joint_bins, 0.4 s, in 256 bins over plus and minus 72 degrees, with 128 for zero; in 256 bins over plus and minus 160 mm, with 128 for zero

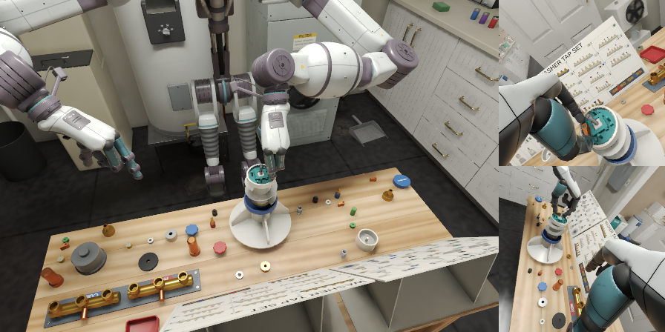R joints 41 78 -35 117 99 -60 -29, 527 -354 335, 0 1 -100, 53 85 1, 84, tips 21 -13 152, 22 128 153, 8 54 93. L joints 61 38 -68 127 29 -93 69, 555 34 266, 1 1 -100, -100 9 -1, 14, tips 22 -34 153, 23 -82 155, 9 -56 78. Torso joints 565. Camera 1079 -138 835, -68 15 -72, 23 97 -2

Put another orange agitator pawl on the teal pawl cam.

125 139 129 131 126 138 143 120 128 139 128 128 116 128 128 128 128 134 128 131 131 136 122 128 33 128 128 128 128 127 128 128 130 135 128
